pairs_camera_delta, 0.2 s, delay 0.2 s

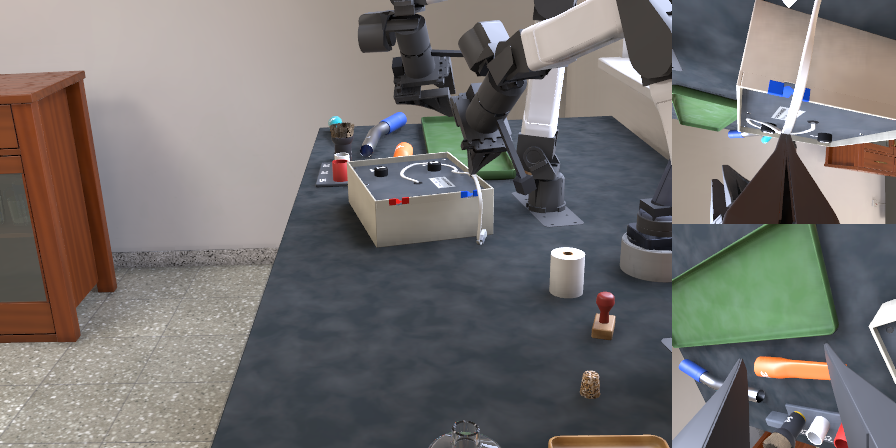R 223 -239 1518, 27 61 75, -12 79 -60, 60. L 219 -86 1261, -16 41 90, -97 12 -23, 0. Camera 478, -5 -94 -34

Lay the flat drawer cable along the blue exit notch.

R: position x=+0 y=+0 z=+0 rotation rx=+0.0 ry=+0.1 rz=-0.1 | L: position x=+5 y=+16 z=-33 rotation rx=-1.6 ry=+1.2 rz=+0.3
